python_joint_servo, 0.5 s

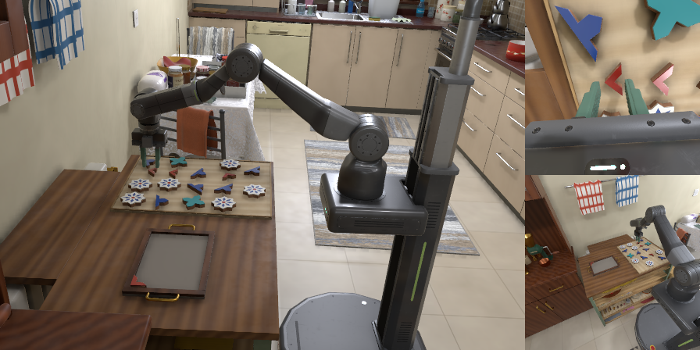R joints 8 69 40 0 71 84, 756 -157 47, 0 1 -100, -100 2 0, 34. Torso joints 481. Base. Camera 425 1395 787, -3 -90 -44, -100 1 5
arm.servo_j([0.132, 1.211, 0.696, 0.005, 1.232, 1.462])
arm.gripper.move(0.034)
torso.move(0.481)
base.move(0.000, 0.000, 0.000)

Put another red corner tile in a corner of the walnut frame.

arm.servo_j([0.132, 1.214, 0.696, 0.002, 1.227, 1.469])
